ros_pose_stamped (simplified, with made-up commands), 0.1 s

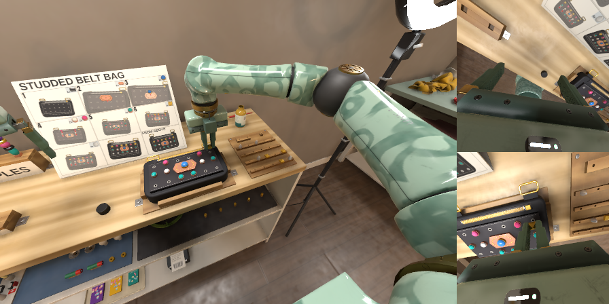R 572 -118 934, 0 1 -100, -1 -100 -1, 13. L 563 309 1021, 0 0 -100, 35 -94 0, 110. Base. Camera 184 -30 1281, 67 -27 -70, -37 -93 0
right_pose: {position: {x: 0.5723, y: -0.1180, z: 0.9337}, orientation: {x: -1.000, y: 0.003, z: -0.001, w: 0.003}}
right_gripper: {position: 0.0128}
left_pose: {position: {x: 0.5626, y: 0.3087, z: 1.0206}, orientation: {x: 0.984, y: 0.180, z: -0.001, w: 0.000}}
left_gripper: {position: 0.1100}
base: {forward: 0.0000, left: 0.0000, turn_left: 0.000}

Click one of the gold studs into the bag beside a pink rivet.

right_pose: {position: {x: 0.5726, y: -0.1189, z: 0.9240}, orientation: {x: -1.000, y: 0.003, z: -0.002, w: 0.003}}
right_gripper: {position: 0.0065}
left_pose: {position: {x: 0.5626, y: 0.3086, z: 1.0205}, orientation: {x: 0.984, y: 0.180, z: -0.002, w: 0.000}}
